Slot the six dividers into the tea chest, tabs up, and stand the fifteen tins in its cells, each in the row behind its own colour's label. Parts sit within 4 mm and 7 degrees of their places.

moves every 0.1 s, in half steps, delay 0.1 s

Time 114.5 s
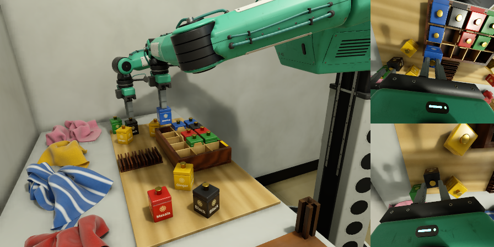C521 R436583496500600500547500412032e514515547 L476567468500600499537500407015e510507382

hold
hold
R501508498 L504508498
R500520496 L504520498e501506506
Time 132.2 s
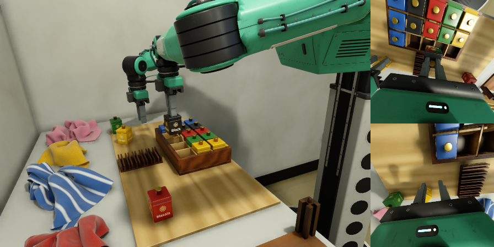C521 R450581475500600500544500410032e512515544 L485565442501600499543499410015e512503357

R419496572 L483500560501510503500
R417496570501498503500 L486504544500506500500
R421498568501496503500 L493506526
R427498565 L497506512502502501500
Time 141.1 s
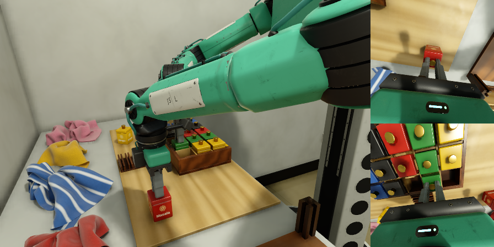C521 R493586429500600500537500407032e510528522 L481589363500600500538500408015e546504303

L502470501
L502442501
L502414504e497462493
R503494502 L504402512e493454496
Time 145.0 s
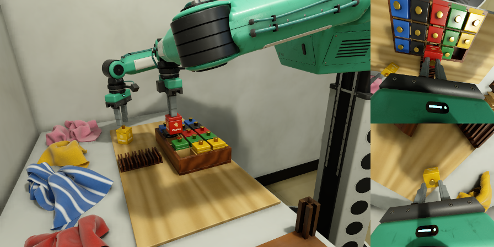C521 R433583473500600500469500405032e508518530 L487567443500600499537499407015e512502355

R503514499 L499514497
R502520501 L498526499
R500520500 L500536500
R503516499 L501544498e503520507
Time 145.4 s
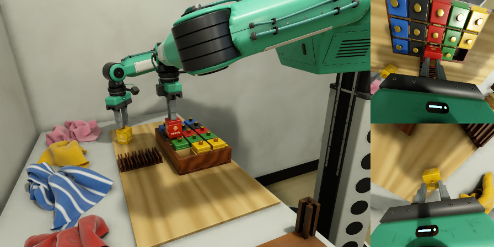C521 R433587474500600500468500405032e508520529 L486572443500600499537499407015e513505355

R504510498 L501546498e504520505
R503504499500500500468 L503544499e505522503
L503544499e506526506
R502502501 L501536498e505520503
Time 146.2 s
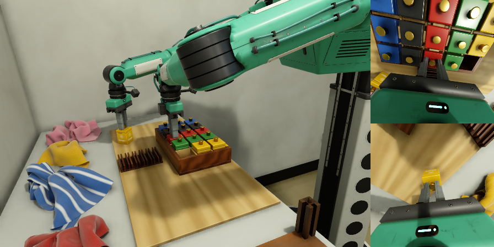C521 R433588474500600500468500405015e508520529 L486586443500600499536499407032e514511357

R501458498e492476505
R501426498
R504404498 L501498498
R509404494500498500500 L501482498
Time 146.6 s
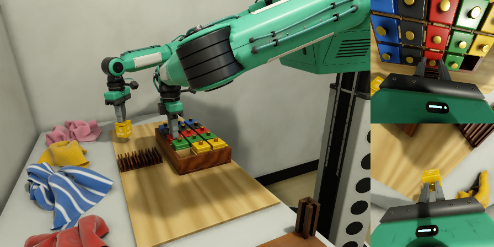C521 R433575473500600500468500405015e507514532 L486586443500600499536499407032e514511357

R517424485500494500500 L502456497
R531454474501490498500 L506428490
R541476465500488500500 L514410474
R553490453500484500500e501502498 L524410451500500500540e505452444
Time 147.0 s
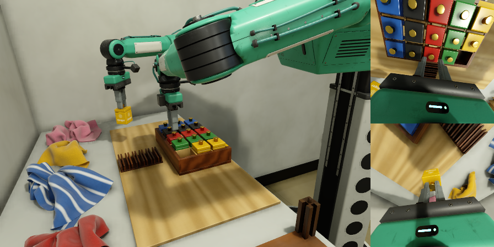C521 R438565469500600500475500403015e506511534 L487573440500600499536499407032e514505353

R564496444500482500500e499504494 L537428427501498498540e516458423
R573496435500478500500 L544452409501498498540e530474408
R581498429498474499500 L547476400500500500540e542486401
R586498425498474499500 L550490396500500500538e550490404
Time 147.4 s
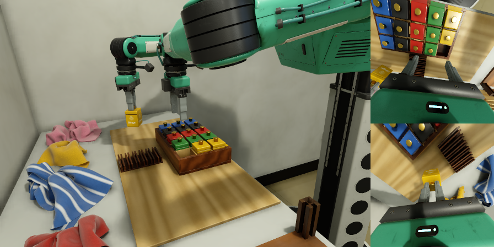C521 R453564456499600500490500400015e507512533 L495562423499600500537500407093e520498334

R586500425501474498500 L551498395e558492402
R586498425501474498500 L551500395e565494406
R586498425500474500500 L551500397e571490408
R586498425500474500500 L550500399
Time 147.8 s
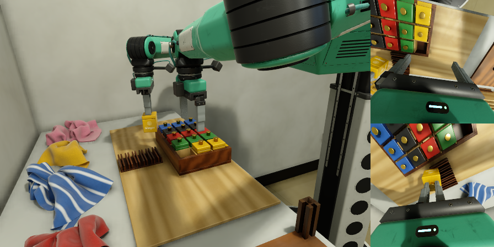C521 R471564440499600500509500400015e506515527 L506562401499600500537500407110e533496313

R588498426500474500500 L549500401
R584496428498474499500 L544500409499498497500
R577498435498476499500 L536498426
R565500447498480499500 L527498446
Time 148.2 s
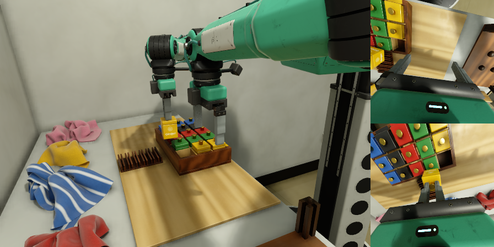C521 R489564425499600500528500404015e505517517 L515562382500600500537500407110e551495298

R553504458500484500500 L519498467
R538504470500488500500 L511498483
R523506482500492500500 L506500494
R513506491
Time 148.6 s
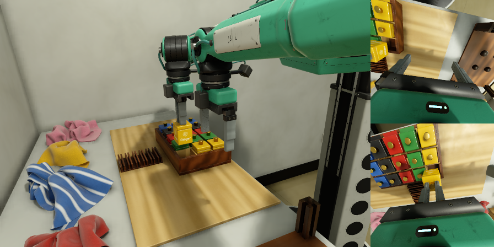C521 R497565417499600500537500407015e505519510 L517562376500600500537500407110e556494294

R507506497
hold
hold
hold
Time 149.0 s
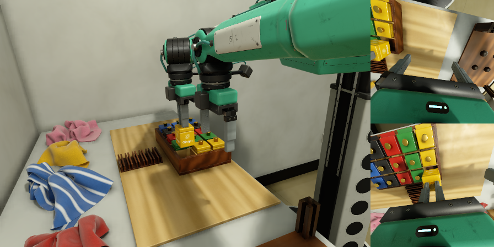C521 R498567417500600500537500407015e505520510 L517562376500600500538500407110e557494294

hold
hold
R502498504 L501498503
R501498506 L501498506
R501498506
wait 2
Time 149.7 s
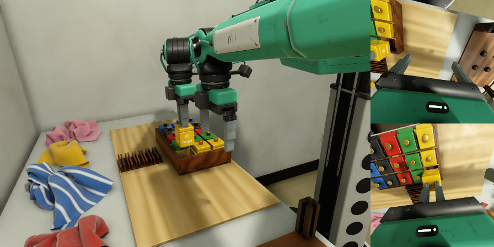C521 R498567417500600500537500407015e505520510 L517562377500600500538500407110e556494294

hold
R501508503
R501520503500498500500
R501534503e504510500
R500542500e506514499
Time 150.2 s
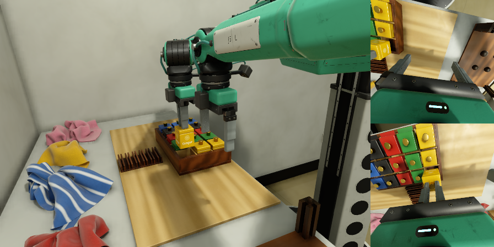C521 R497570417500600500538500407015e505521510 L517562377500600500537500407110e556494294

R501546503e509520501
R502546501e510522499
R503544502e510520499
R503542502e508518498
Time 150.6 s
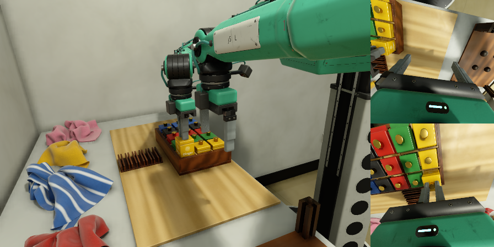C521 R497580417500600500538500407015e507525510 L517562377500600500537500407110e556494294

R501532503
R502520501500500500517
R502508501
R503502502
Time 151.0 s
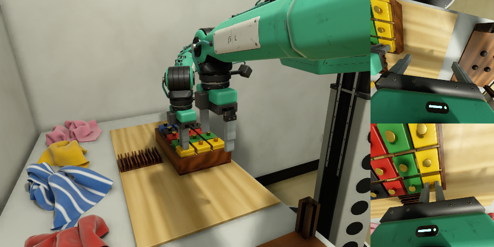C521 R497586417500600500538500407027e508527510 L517562377500600500537500407110e556494294

hold
L501498503
hold
R502500504500500500500
hold
R502494504
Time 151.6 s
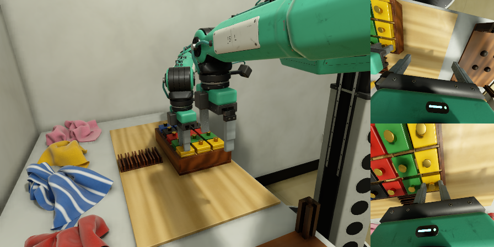C521 R497586417500600500538500407032e508528510 L517562377500600500538500407110e556494294

R502470504
R500442504
R498418518
R498408537500500500540
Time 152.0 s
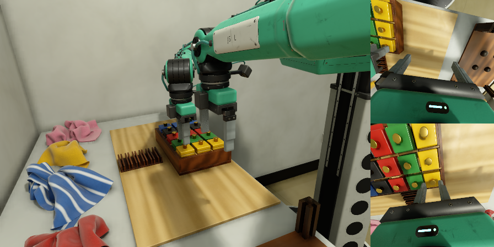C521 R497576419500600500538500407032e506523512 L517562377500600500537500407110e556494294

R496418569500500500540e492460561
R493440593500500500540e500464585
R492464609500500500540
R493484612501500498532
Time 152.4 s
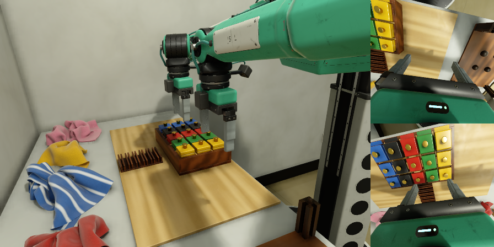C521 R496563433499600500538500407088e506517523 L517562377500600500537500407110e556494294

R492494613
R492498609
R495500597
R496500581500502500500
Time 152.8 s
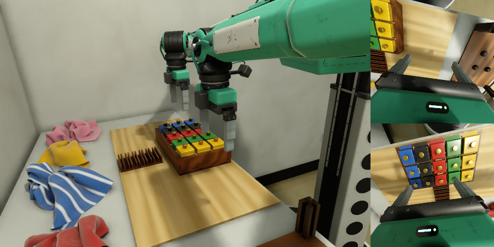C521 R493562458500600500538500407110e514514549 L517562377500600500537500407110e556494294

R497498557
R498498537e513486527
R499500516
R500498507
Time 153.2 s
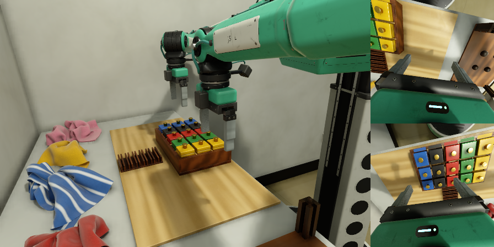C521 R492562467500600500537500407110e518512557 L517562377500600500538500407110e556494294

hold
R502498501
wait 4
R501498498
hold
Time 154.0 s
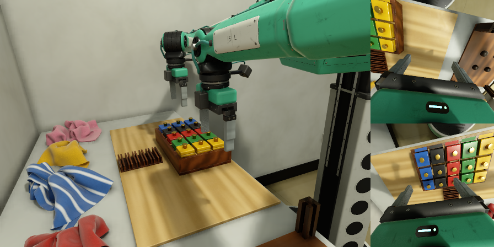C521 R492562467500600500537500407110e518512557 L517562377500600500537500407110e556494294

hold
hold
hold
hold
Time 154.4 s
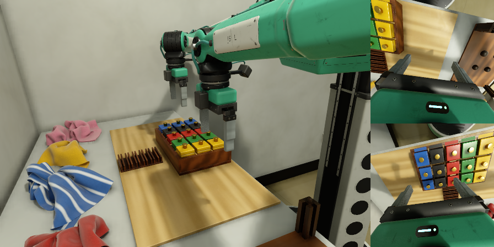C521 R492562467500600500537500407110e518512557 L517562377500600500537500407110e556494294

hold
hold
hold
hold
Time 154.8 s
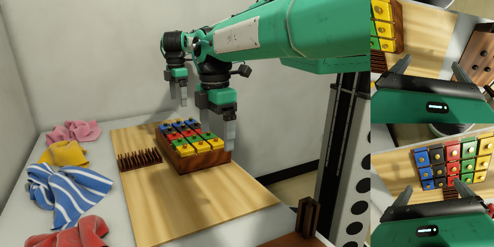C521 R492562467500600500537500407110e518512557 L517562377500600500537500407110e556494294

done
